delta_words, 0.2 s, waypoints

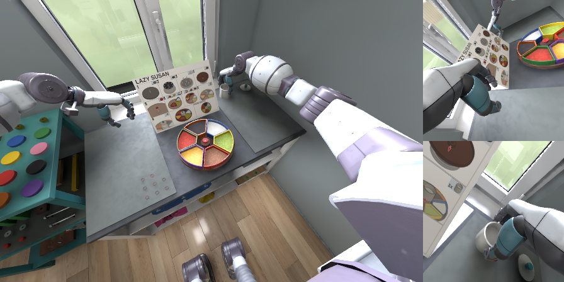R 94 601 828, 0 100 0, -54 0 84, 74, tips 22 11 153, 30 106 155, 6 104 155. L -396 475 431, 0 100 0, -59 0 -81, 42, tips 22 -27 153, 34 -89 155, 9 -90 155. Base. Head -22 56. Camera 672, 0 83 55, 100 0 0

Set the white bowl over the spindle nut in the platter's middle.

R right 0 close 10t501511500i500495500m500498499 L right 0 open 1t500500500i500500500m500500500 B500500500 E501500
